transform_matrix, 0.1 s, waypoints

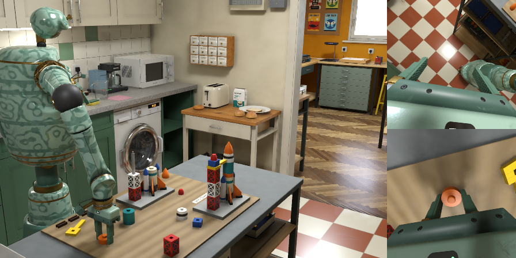R 115 -577 22, -1 0 -100, -49 87 1, 43. L 264 443 271, 43 -25 -87, -51 -86 0, 110. Base. Camera -153 -1830 759, 42 87 -27, 90 -43 0
right matrix: -0.872 -0.489 -0.006 0.115 -0.489 0.872 0.003 -0.577 0.003 0.006 -1.000 0.022; gripper: 0.043
left matrix: 0.747 -0.505 0.432 0.264 -0.439 -0.863 -0.249 0.443 0.499 -0.003 -0.867 0.271; gripper: 0.110
base: 0.000 0.000 0.000

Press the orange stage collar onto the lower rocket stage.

right matrix: -0.877 -0.480 -0.002 0.116 -0.480 0.877 -0.001 -0.577 0.003 0.000 -1.000 0.033; gripper: 0.033
left matrix: 0.754 -0.502 0.424 0.265 -0.437 -0.865 -0.246 0.443 0.490 0.000 -0.872 0.271
base: 0.000 0.000 0.001
